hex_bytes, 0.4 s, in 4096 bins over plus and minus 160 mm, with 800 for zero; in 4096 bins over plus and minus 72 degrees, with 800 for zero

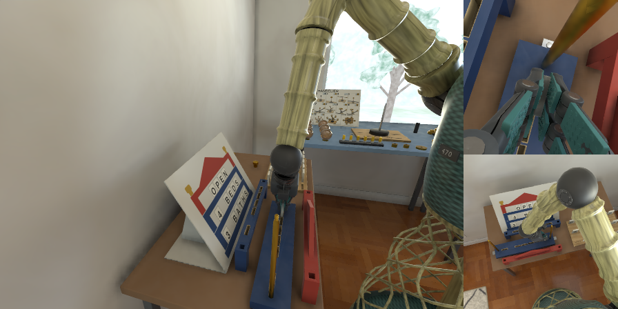R 171 456 645, 12 90 41, 96 1 -28, 7. Camera 515, -1 39 92, 100 2 0

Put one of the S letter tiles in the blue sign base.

7CC80886A7FD806800FFB
